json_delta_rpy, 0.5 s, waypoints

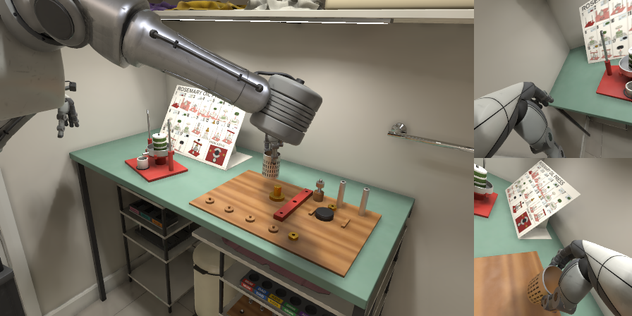R 625 -417 973, 0 0 -100, 88 48 0, 51, tips 13 16 134, 26 82 135, 6 84 135, -11 43 65. L 370 236 1032, 0 0 -100, -82 -57 0, 104, tips 9 10 133, 25 -112 135, 6 -113 135, -11 -113 131. Base. Camera -316 -718 1370, 84 38 -38, 43 -90 3

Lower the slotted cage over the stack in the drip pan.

{"right": {"position": {"x": -52.4, "y": 106.2, "z": 35.1}, "rotation": {"roll": 0.2, "pitch": 0.3, "yaw": 14.9}, "grip": 0.36, "thumb": {"thumb_x": 2.0, "thumb_y": 29.9, "thumb_z": -7.0}, "index": {"index_x": -1.7, "index_y": -14.7, "index_z": -2.9}, "middle": {"middle_x": -0.2, "middle_y": -15.5, "middle_z": -4.0}, "ring": {"ring_x": 0.0, "ring_y": 1.2, "ring_z": -4.0}}, "left": {"position": {"x": -0.1, "y": 0.4, "z": 0.0}}, "base": {"forward": 0.0, "left": 0.7, "turn_left": 0.0}}
